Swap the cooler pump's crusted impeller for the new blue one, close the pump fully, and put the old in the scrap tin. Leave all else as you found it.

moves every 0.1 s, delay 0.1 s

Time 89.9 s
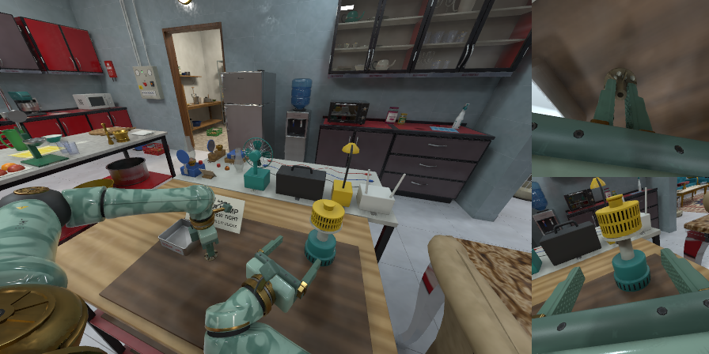C529 R522593327567505574575500433099e547597249 L453628351500600500550500413013e394554315 E535528

L489470506500490500500
L475469515500483500500
L461476524500478500500
L454486529499476499500
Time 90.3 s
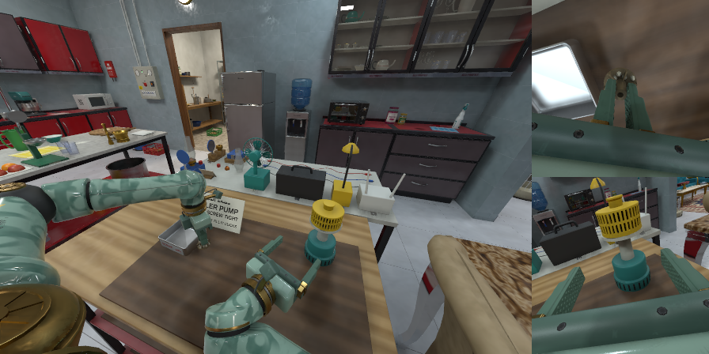C529 R521593327567505574575500433099e547597249 L448618354500600500561500421013e391550312 E535528

L453494530500477500500
L458499526500481501500
L466502520501487501500
L481502511501494500500
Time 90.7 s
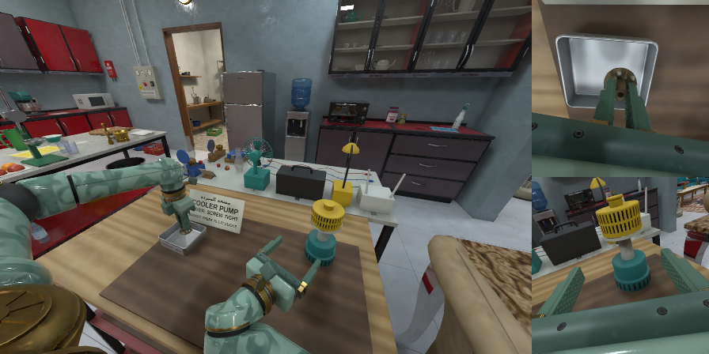C529 R522593327567505574575500433099e547597249 L427615367500600499585499447013e388547309 E535528

L493501504
hold
L501500499500500501500
hold
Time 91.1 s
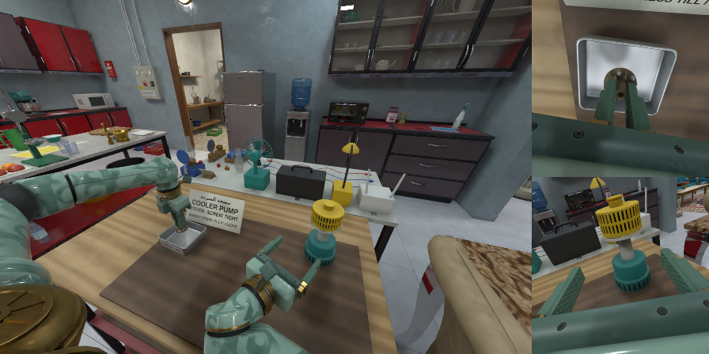C529 R522593327567505574575500433099e547597249 L424615370500600500587500450013e388547308 E535528

hold
L500510500
L501520500
L501524500
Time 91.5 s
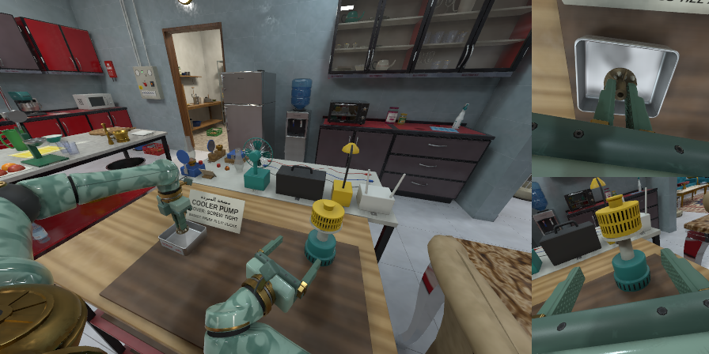C529 R522593327567505574575500433099e547597249 L424617370500600500587500450013e388547309 E535528

L500521500
L500516500
L500512500
L500506499
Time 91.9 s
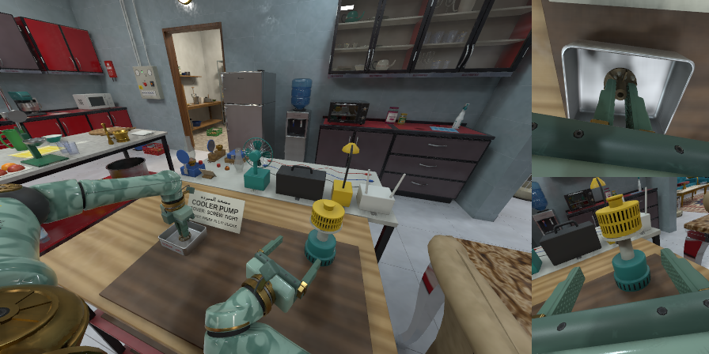C529 R522593327567505574575500433099e547597249 L424627370500600499587500450014e389549310 E535528

hold
hold
L500501500500500500510
L500500500500500500506
L500498500
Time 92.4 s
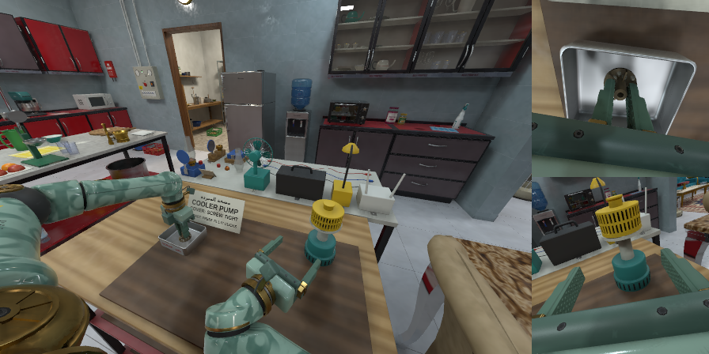C529 R522593327567505574575500433099e547597249 L424627370499600500587500450024e390550311 E535528

L500495499500500499505
L500487499
L500478500
L500465499
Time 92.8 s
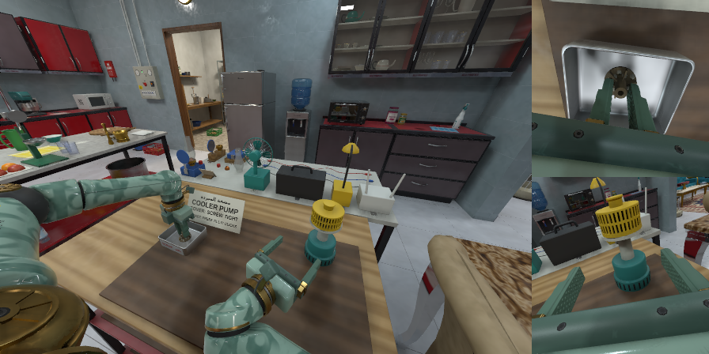C529 R522593327567505574575500433099e547597249 L424625370500600499587500450019e389549310 E535528

L500455499
L500451499
L500454499
L500462500
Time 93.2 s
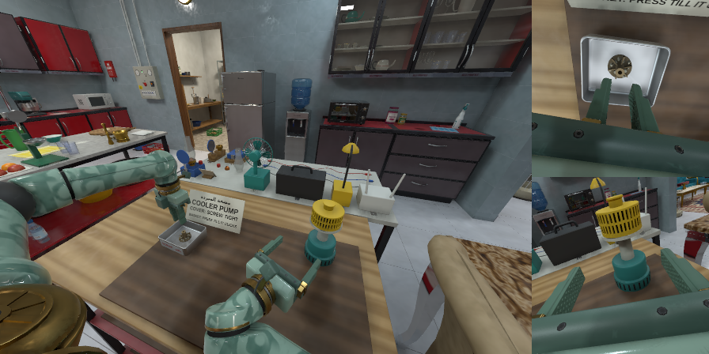C529 R522593327567505574574500433099e547597249 L424610370500600500587500450024e387546308 E535528

L500472500
L500485499
hold
hold
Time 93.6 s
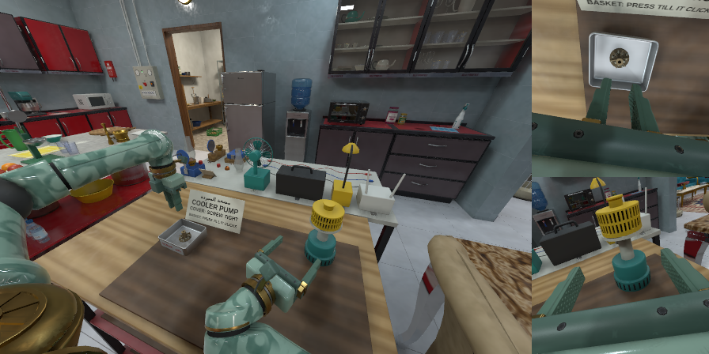C529 R521593327567505574575500433099e547597249 L424595370500600500587500450024e387545308 E535528

L500500500
hold
hold
hold
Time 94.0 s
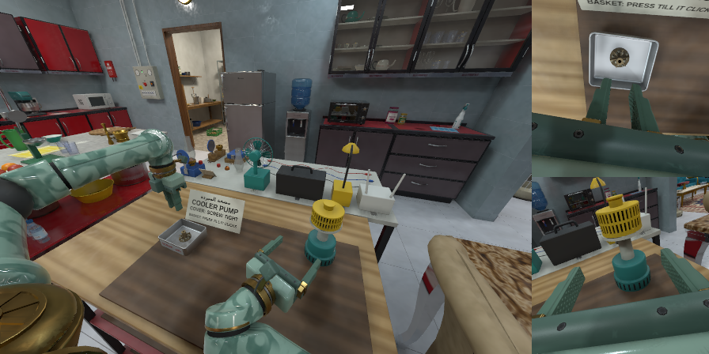C529 R521593327567505574575500433099e547597249 L424595370500600500587500450024e387545308 E535528

hold
hold
hold
hold
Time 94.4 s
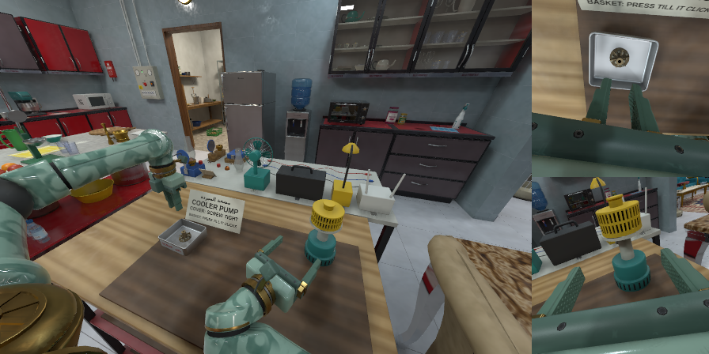C529 R522593327567505574575500433099e547597249 L424595370500600500587500450024e387545308 E535528

hold
hold
hold
hold
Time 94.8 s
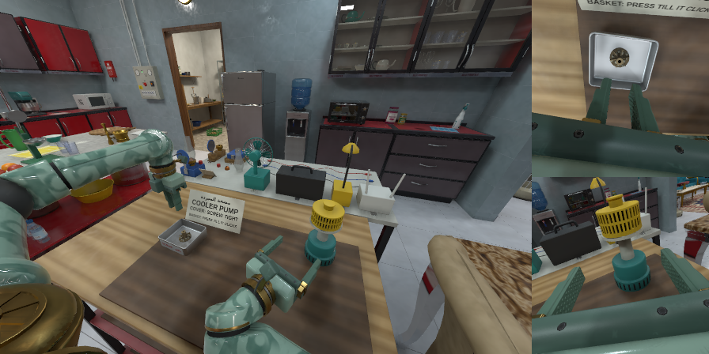C529 R522593327567505574575500433099e547597249 L424595370500600500587500450024e387545308 E535528

done
